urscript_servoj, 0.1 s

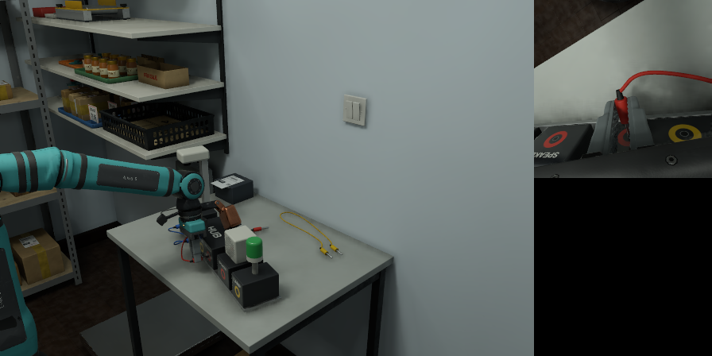R joints 13 -6 118 -12 71 15, 538 -160 52, -10 -18 -98, 40 89 -21, 13. Base. Camera -305 -1092 816, 73 57 -38, 61 -79 -2
servoj([0.2349, -0.0997, 2.0552, -0.2123, 1.2442, 0.2645])
rq_move(225)
set_base([0.000, 0.000, 0.0000])

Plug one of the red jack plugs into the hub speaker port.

servoj([0.2403, -0.0704, 2.0262, -0.2134, 1.2425, 0.2601])
rq_move(254)
set_base([0.000, 0.000, -0.0001])
